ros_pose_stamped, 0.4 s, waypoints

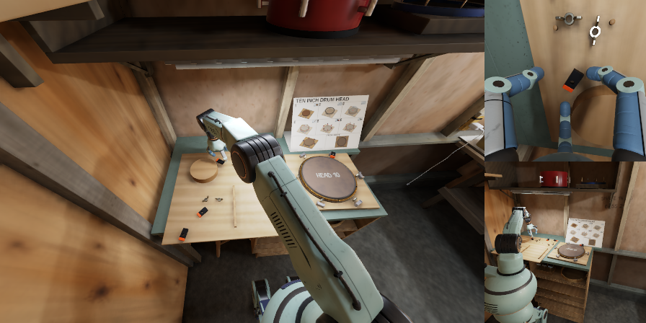R 647 263 67, 15 -12 -98, -80 57 -20, 68, tips 0 -42 146, 36 21 147, -36 21 147. Base. Head -5 50. Camera 49 204 707, 64 -6 -77, -9 -100 0
pose: {position: {x: 0.6466, y: 0.2628, z: 0.0669}, orientation: {x: -0.455, y: 0.885, z: -0.089, w: 0.042}}
gripper: {position: 0.0678}
thumb: {thumb_x: 0.0000, thumb_y: -0.0420, thumb_z: 0.1465}
index: {index_x: 0.0363, index_y: 0.0209, index_z: 0.1466}
middle: {middle_x: -0.0363, middle_y: 0.0207, middle_z: 0.1468}
base: {forward: 0.0000, left: 0.0000, turn_left: 0.000}
head: {pan: -0.088, tilt: 0.872}

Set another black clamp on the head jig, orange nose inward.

pose: {position: {x: 0.6493, y: 0.2708, z: 0.0649}, orientation: {x: -0.465, y: 0.879, z: -0.093, w: 0.043}}
thumb: {thumb_x: 0.0000, thumb_y: -0.0418, thumb_z: 0.1464}
index: {index_x: 0.0364, index_y: 0.0212, index_z: 0.1465}
middle: {middle_x: -0.0362, middle_y: 0.0207, middle_z: 0.1468}
base: {forward: 0.0000, left: -0.0002, turn_left: 0.000}
head: {pan: -0.086, tilt: 0.872}
